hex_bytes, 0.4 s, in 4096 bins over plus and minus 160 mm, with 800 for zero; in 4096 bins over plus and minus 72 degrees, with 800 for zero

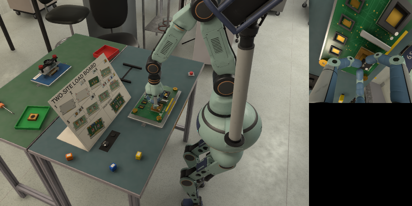R 6 922 978, 1 100 -1, 92 -2 -39, 18, tips 0 -6 132, 20 10 133, -21 10 133. Base. Camera 987, 0 68 73, 100 -1 0

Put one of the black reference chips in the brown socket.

8218068197FE7FE7EBF96800800800800800800800800800800800800
